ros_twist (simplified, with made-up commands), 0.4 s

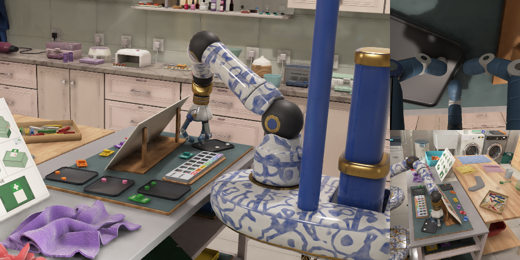R 467 -377 23, 5 -2 -100, 87 -50 5, 23, tips 0 -20 132, 17 10 133, -17 10 132. Base. Camera -312 1440 608, 39 -88 -26, -91 -41 4

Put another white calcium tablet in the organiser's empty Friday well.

twist: {linear: {x: -0.019, y: -0.006, z: 0.000}, angular: {x: 0.00, y: 0.00, z: 0.00}}
gripper: {position: 0.024}
thumb: {thumb_x: 0.000, thumb_y: 0.000, thumb_z: 0.000}
index: {index_x: 0.000, index_y: 0.000, index_z: 0.000}
middle: {middle_x: 0.000, middle_y: 0.000, middle_z: 0.000}
cmd_vel: {linear: {x: 0.000, y: 0.000}, angular: {z: 0.000}}
